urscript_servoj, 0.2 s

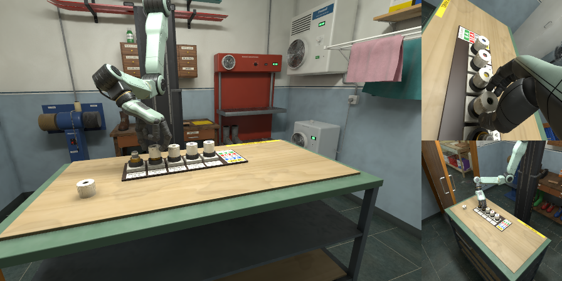R joints 28 13 88 38 -99 -85, 534 -99 95, 0 0 -100, 45 89 0, 47, tips 20 23 149, 31 89 149, 8 89 150, -13 49 79. Torso joints 835. Base. Camera 1236 -121 300, -91 31 -27, 32 95 -2
servoj([0.4810, 0.2212, 1.5296, 0.6559, -1.7204, -1.4753])
rq_move(151)
set_thumb([0.020, 0.023, 0.149])
set_index([0.031, 0.089, 0.149])
set_middle([0.008, 0.089, 0.150])
set_ring([-0.013, 0.049, 0.079])
set_torso([0.835])
set_base([0.000, 0.000, 0.0000])

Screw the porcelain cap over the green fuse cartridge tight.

servoj([0.4765, 0.2326, 1.5177, 0.6527, -1.7400, -1.4935])
set_thumb([0.019, 0.023, 0.149])
set_middle([0.008, 0.088, 0.150])
